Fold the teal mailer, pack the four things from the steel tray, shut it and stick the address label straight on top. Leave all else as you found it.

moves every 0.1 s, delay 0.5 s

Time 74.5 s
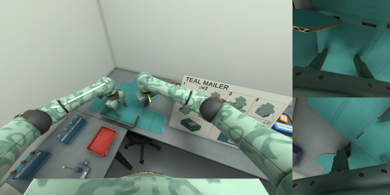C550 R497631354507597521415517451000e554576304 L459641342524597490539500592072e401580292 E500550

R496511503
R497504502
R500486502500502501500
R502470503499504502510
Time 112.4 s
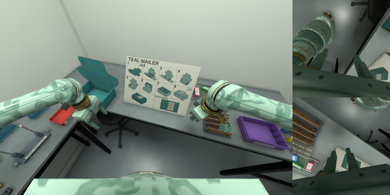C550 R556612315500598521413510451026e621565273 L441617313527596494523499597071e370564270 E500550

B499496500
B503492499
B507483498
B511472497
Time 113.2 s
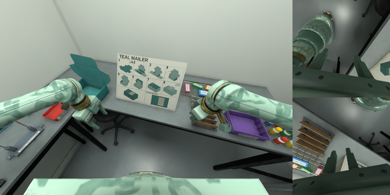C550 R556611315501598521413511451026e622565273 L441618313527596494523499597071e372564270 E500550

B524437493
B525436492
B524436492
B523438492
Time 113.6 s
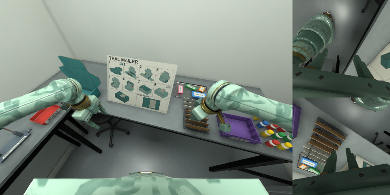C550 R556612315500598521413511451026e624565273 L441618313527596494523499597071e374564271 E500550

B522442493
B520448493
B517455494
B514463496
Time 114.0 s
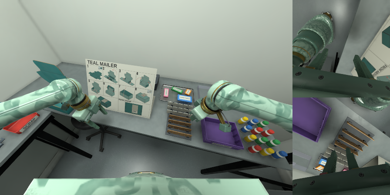C550 R556612315500598520413510451026e621565272 L441618313527596494523500597071e371564269 E500550

B511473497
B506484498
hold
hold
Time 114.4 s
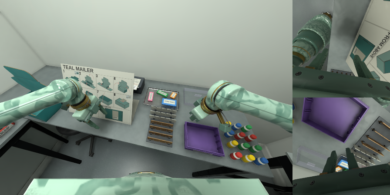C550 R556612315500598520413510451026e622565273 L441617313527596494523500597071e372564270 E500550

hold
hold
hold
hold
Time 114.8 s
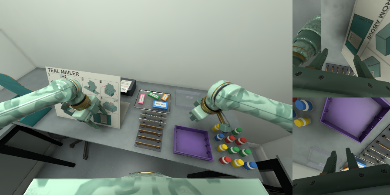C550 R556612315500598520413510451026e620565272 L440618313526596494523500597071e370564269 E500550

hold
hold
hold
L520500493
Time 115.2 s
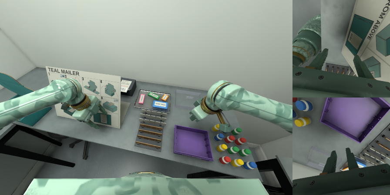C550 R556612315500598520413510451026e621565272 L441618313527596494523500597071e370564269 E500550

L540500485500500499500
L551499481
L552499480
L552499480500499499500
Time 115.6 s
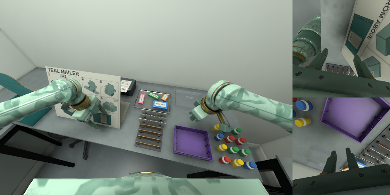C550 R556612315500598521413510451026e621565272 L441618313527596494523499597071e371564269 E500550

L552499481
L552499484
L552500489499500499500
L549500505499500498500
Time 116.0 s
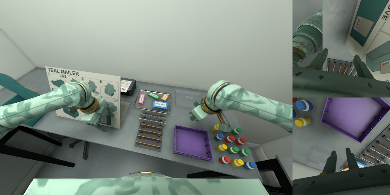C550 R556612315500598520413510451026e621565272 L456618307527596494523499597071e379569278 E500550

L544500522e542508521
L536500536
L531501543
L528501547500499499500
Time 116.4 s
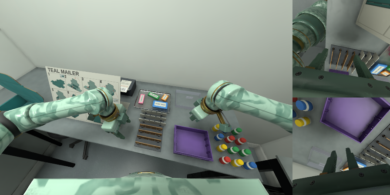C550 R556612315500598521413510451026e621565272 L478618300528596494522499598071e395575290 E500550

L527500547500499498500
L527500548
L527501548
L527501548
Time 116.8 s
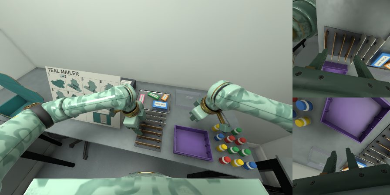C550 R556612315500598521413510451026e621565272 L495618310529596493522500598071e412576299 E500550

L526500547
L525500545501499498500
L522500541
L513501525
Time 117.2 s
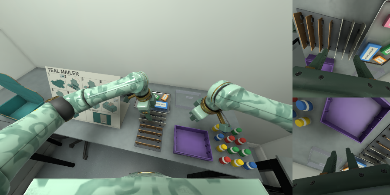C550 R556612315500598521413511451026e621565272 L508618329530595493521501598071e428574304 E500550

L504500510501500500500
hold
hold
hold
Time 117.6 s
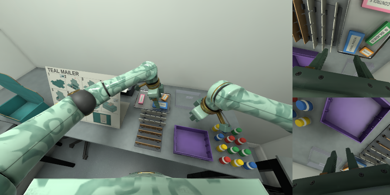C550 R556612315500598521413510451026e621565272 L519619348531595492521501598071e448568306 E500550

hold
L500519501500500500496
L501537502
L502542502
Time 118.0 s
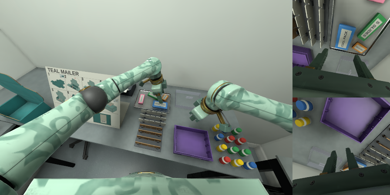C550 R556612315500598521413510451026e621565272 L521619352531595493521500598071e452567306 E500550

L501535501
L500528500
L500521499
L500513500
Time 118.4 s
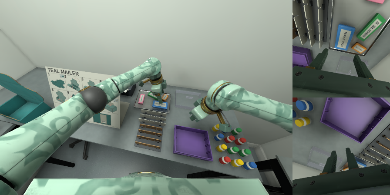C550 R556612315500598521413510451026e621565272 L521626353531595493521500598067e454569305 E500550

L500506500
L499502500500500500496
hold
hold
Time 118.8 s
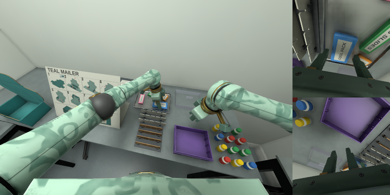C550 R556612315500598521413510451026e621565272 L522638354531595493521500598067e461571302 E500550

L499502499500500500496
hold
L499502500500500500496
hold
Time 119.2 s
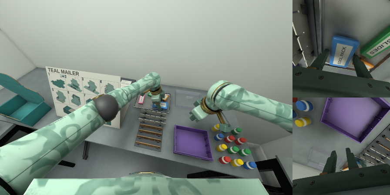C550 R556612315500598521413510451026e621565272 L522640354532595493521500598062e461571301 E500550

L499502500500500500496
hold
hold
hold
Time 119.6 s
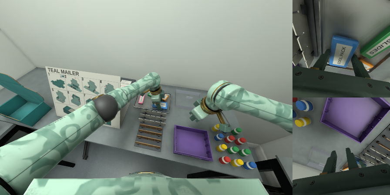C550 R556612315500598521413510451026e621565272 L522640354532594493521500598056e461572301 E500550

hold
R485502511501504501503 L497484495500498501500
R471504522501508501507 L493467490500495501500
R462504529501510501500 L485462480500491501500
R460504529501511502503 L478471469499487502500
R460505529502511502500 L474478459499485502500
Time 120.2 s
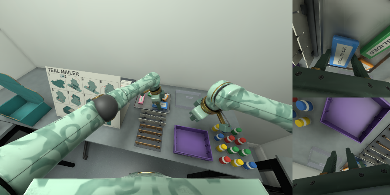C550 R556612315500598521413510451026e621565272 L522640354532594493521500598056e461572301 E500550

R460505530502511502504 L473482455499484502500e448503498
R459505531502512502500 L472485454499483502500
R458505532503512503504 L471486455498483502500
R458505531503512503500e454508519 L471485455498483502500
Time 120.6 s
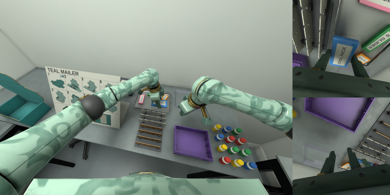C550 R543614325501598522408509463036e608570285 L517627346531595498509500600056e442576303 E500550

R458505531502511503500 L472484455499483501500
R459505531502511503500 L472484454500483501500
R459505532503511503500 L471485455500483501500
R459505531503512503500 L466486461500483501500
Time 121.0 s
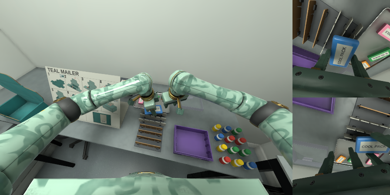C550 R525616339502597524402507479044e590573297 L505621327528596504485500599056e422576302 E500550

R458505531503512503500 L459488469500483500500
R459505530503511503500 L451491485500483500500
R462505528503510503500 L447495502500483500500e453490471
R475503520502507502500 L446498513500483500500
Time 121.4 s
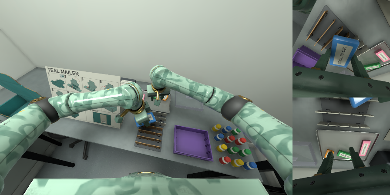C550 R506619353503597526400504498044e570574304 L492614307524596512458499591056e408572299 E500550

R489501509 L447499517501483499500
R499500502 L448499518502483499500
L448499519502483499500
L449499519502483499500
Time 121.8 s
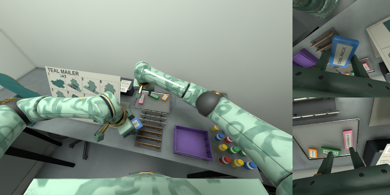C550 R492621364504596528401501512044e547570306 L475611303522596517440499580056e391568291 E500550

L451499517502484498500
L466499512501489499500
L485499505
hold
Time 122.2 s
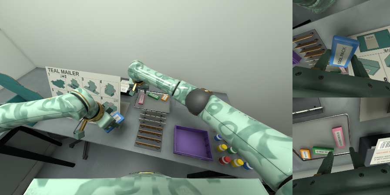C550 R489621367504596529401500515044e543569306 L453611310518595524422499563056e374562275 E500550

hold
hold
hold
hold
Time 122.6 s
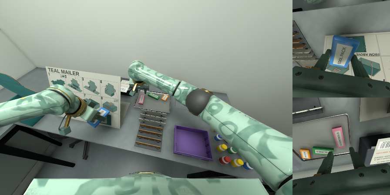C550 R489621367504596529401500514044e543569306 L439611316516595528413500550056e367557265 E500550

L501499499
hold
hold
R501517499500502500500
R502534499500503500500
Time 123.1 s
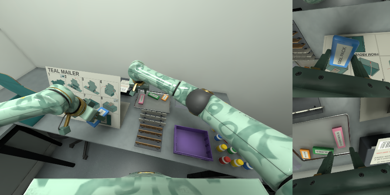C550 R489621367504596529401500514044e543569305 L439611315516595528413500550056e367557265 E500550

R502538499
R501531500
R500525499
R500519499
R501511499
R500505499
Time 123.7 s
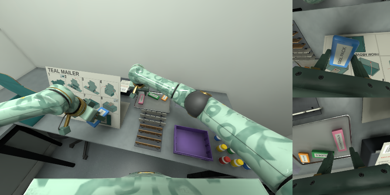C550 R489630367505596528401500517044e541573303 L439611315516595528413500550056e367557265 E500550

hold
hold
hold
R500501500500500500496
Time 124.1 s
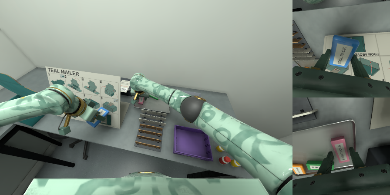C550 R490640367505596528401500517044e538575302 L439611315516595528413500550056e367557265 E500550

hold
R500502499500500500496
hold
R501502499500500501496
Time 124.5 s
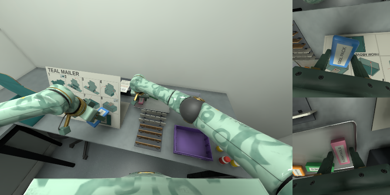C550 R490640367505596529401500517042e538575302 L439611315516595528413500550056e367557265 E500550

hold
R500502500500500500496
hold
hold
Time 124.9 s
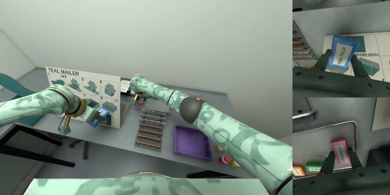C550 R489640367505596529401500517034e538575302 L439611315516595528413500550056e367557265 E500550

L500500500
R500502500500500501496
hold
hold
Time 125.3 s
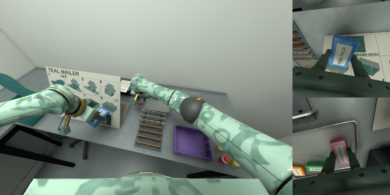C550 R490640367505595529401500517032e538575302 L439611316516595528413500550056e367557265 E500550

R505480497499502500500
R511460492499505500500
R523451486499509500500e539496509
R533457478499513500500e544497507
R539462474499516500500
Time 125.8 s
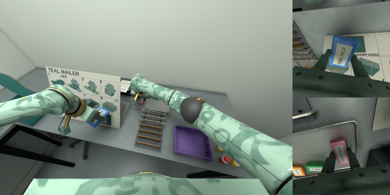C550 R490640367505596529401500517031e539575302 L439611315516595528413500550056e367557265 E500550

R541464472499516500500
R542466471499516499500
R542466472499516499500
R542466472499516499500
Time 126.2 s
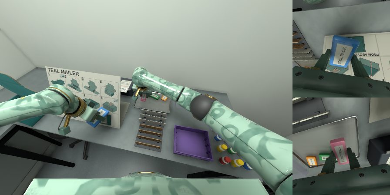C550 R498624361507596528404499528031e553574304 L439611315516595528413500550056e367557265 E500550

R542466471499516499500e546453504
R542466471499516499500e546439502
R542466471499517499500e542433497
R540467471499516499500e538436490
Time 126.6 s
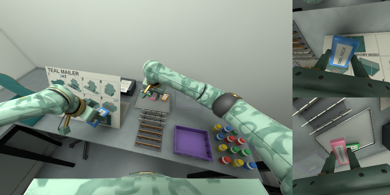C550 R514610349513596525413499549031e572571305 L439611315516595528413500550056e367557265 E500550

R536471474499514499500e531442486
R523481484500509499500e519464489
R509492493e505485496
hold
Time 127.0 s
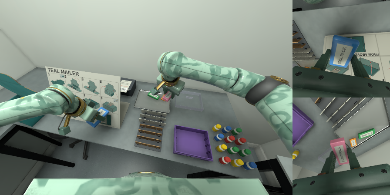C550 R533595336520596521428499570031e590549305 L439611315516595528413500550056e367557265 E500550

hold
hold
hold
R501499499
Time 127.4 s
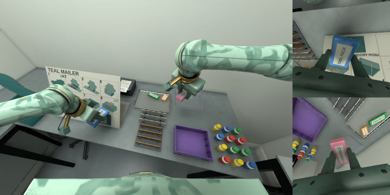C550 R541588331522596519436500577031e599533301 L439611315516595528413500550056e367557265 E500550

hold
R501499500
hold
hold
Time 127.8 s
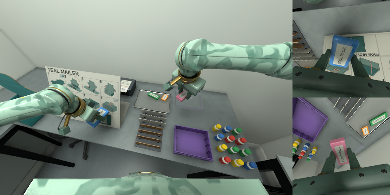C550 R541588331523596519436500577031e598533301 L439611315516595528413500550056e367557265 E500550

hold
B500502501
B498508506
B496516512
B495524519
L497500499501500499500 B493532524
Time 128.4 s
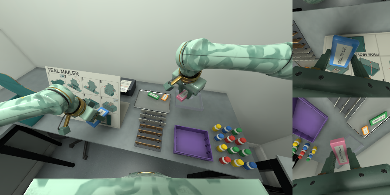C550 R541588331523596519436500577031e599533301 L439611315516595528413500550056e367557265 E500550

B491538529
B490543533
B490546536
L500499499 B489548537
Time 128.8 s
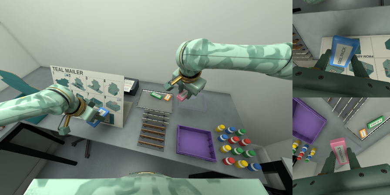C550 R541588331522596519436500577031e598533301 L439611315516595528413500550056e366557265 E500550

B488548537
B489547536
B490543533
B491538530
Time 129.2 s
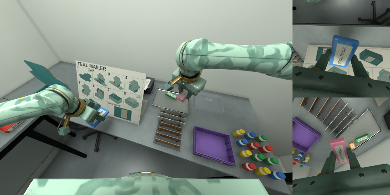C550 R541588331522596519436500577031e599533301 L439611315516594528413500550056e366557265 E500550

B493533525
B495526520
B496517513
B498508507
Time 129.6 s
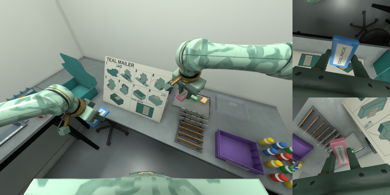C550 R542588331523595519436500577031e602533300 L439611315517594528413500550056e370557267 E500550

R503500499 B501505503
B505507505
B509513510
B514520515
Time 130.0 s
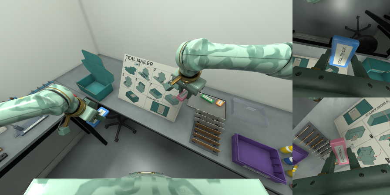C550 R542588331523595519436500577031e600533301 L439611315517594528413500550056e368557265 E500550

B518527519
B521532523
B524535527
B526539529
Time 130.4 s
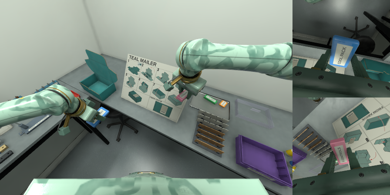C550 R541588331522596519436499577031e598533301 L439611315516595529413500550056e366557265 E500550

B528542531
B529543532
B529543532
B528542531
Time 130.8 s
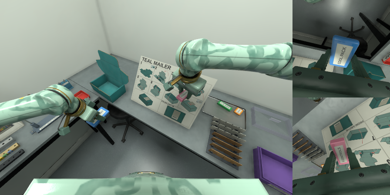C550 R541588331522596519436500577031e599533301 L439611315516594528413500550056e366557265 E500550

B526540529
B524537527
B522533524
B519528521
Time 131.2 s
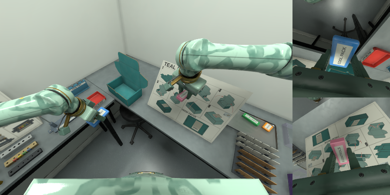C550 R541588331523596519436500577031e599533301 L439611315516594528413500550056e367557265 E500550

B515522517
B511516512
B507509507
hold
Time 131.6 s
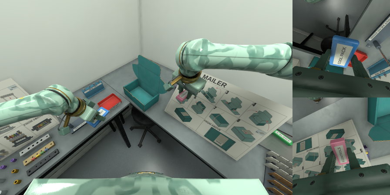C550 R542588331523596519436500577031e601533299 L439611315516594528413500550056e369557265 E500550

hold
hold
hold
hold
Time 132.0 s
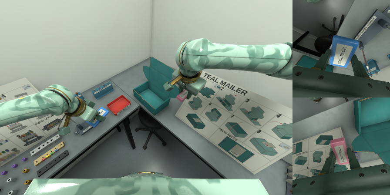C550 R542588331523596519436500577031e599533301 L439611315517594528413500550056e367557265 E500550

hold
hold
R488510512
R474520526
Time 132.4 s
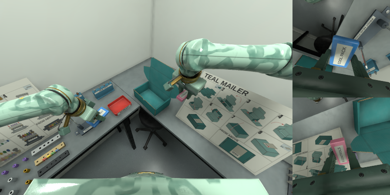C550 R541588331522596519436500577031e599533301 L439611315516594528413500550056e366557265 E500550

R466526533
R466526534
R467526533
R467526532e458527511
